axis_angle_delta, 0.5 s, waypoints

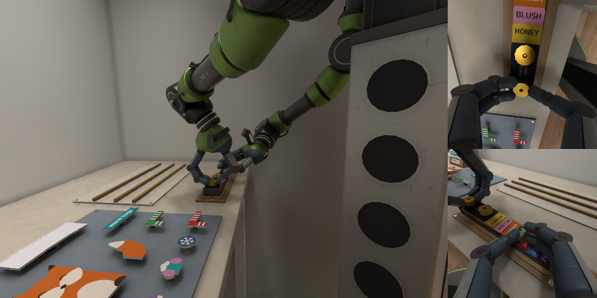R 338 62 33, 24 88 -42, 97 -19 17, 7, tips 0 -13 146, 12 11 147, -12 11 147. L 244 168 31, 5 4 -100, -71 -70 -6, 16, tips 0 17 129, 12 -16 130, -12 -17 131. Base. Camera -231 466 218, 80 -57 -17, -58 -81 -3

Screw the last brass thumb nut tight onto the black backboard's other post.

right position: -0.2 0.0 -0.4; rotation: -0.53 0.85 0.06 0.7; gripper: 0.5; thumb: 0.0 0.0 0.0; index: 0.0 -0.1 -0.1; middle: 0.0 -0.2 -0.1
left position: 0.0 0.1 0.1; rotation: 0.00 0.01 -1.00 72.3; gripper: 0.1; thumb: 0.0 -0.6 -0.3; index: 0.0 0.4 -0.2; middle: 0.0 0.6 -0.3
base: 0.0 0.0 0.0
